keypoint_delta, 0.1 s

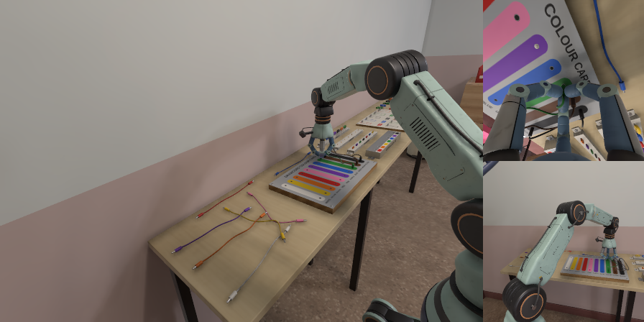R 299 454 954, 0 100 -1, 25 1 97, 5, tips 0 -10 134, 9 5 134, -9 5 134. Base. Camera 495, -4 42 91, 100 9 0

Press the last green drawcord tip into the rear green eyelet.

R499505500502500504500499494t500511491i485491486m515491486 B500500500
